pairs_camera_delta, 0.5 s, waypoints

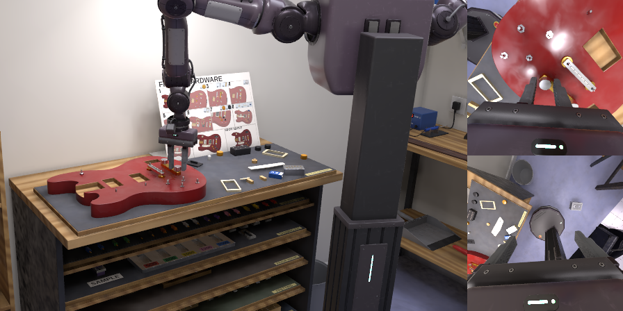R 494 -338 1908, -6 95 32, 94 16 -29, 110. L -174 32 1808, -5 94 33, -96 -13 23, 31. Base. Camera 714, 5 -94 -32

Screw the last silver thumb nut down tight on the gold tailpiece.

R: position x=+0 y=+0 z=+0 | L: position x=+0 y=+0 z=+0 rotation rx=+2.7 ry=-56.4 rz=-19.6
